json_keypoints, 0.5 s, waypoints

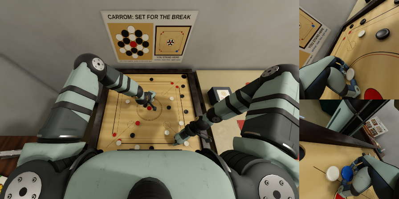R 198 -175 -1, -1 0 -100, -50 87 0, 22, tips 13 15 91, 14 63 91, 5 37 54, -8 35 48. L 475 -18 -3, 1 0 -100, -87 50 -1, 20, tips 13 -16 90, 14 -61 91, 6 -37 62, -8 -34 55. Base. Head 0 62. Camera 118 -1 683, 47 0 -88, 0 -100 0
{"right": {"points": [198.9, -174.6, 118.9, 208.5, -193.1, -1.2, 187.5, -156.6, -1.1], "thumb": [13.5, 15.3, 90.6], "index": [14.0, 63.1, 91.1], "middle": [5.5, 36.9, 54.0], "ring": [-8.4, 35.0, 48.2]}, "left": {"points": [473.2, -17.5, 116.8, 457.2, -7.7, -3.4, 492.0, -27.7, -2.9], "thumb": [13.4, -16.2, 89.8], "index": [13.9, -61.1, 90.6], "middle": [5.5, -36.8, 62.2], "ring": [-8.4, -33.8, 55.5]}, "base": [0.0, 0.0, 0.000], "head": [-0.001, 1.082]}

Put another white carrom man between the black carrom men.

{"right": {"points": [198.4, -174.1, 118.9, 208.4, -191.9, -1.1, 188.2, -156.6, -1.1], "middle": [5.5, 36.9, 54.7], "ring": [-8.3, 34.6, 48.7]}, "left": {"points": [472.8, -17.3, 112.7, 458.6, -9.1, -7.3, 487.5, -25.8, -7.2], "thumb": [14.7, -21.9, 90.4], "index": [14.7, -57.5, 92.2], "middle": [5.5, -36.9, 62.2], "ring": [-8.4, -33.8, 55.0]}, "base": [-0.1, 0.1, 0.000]}
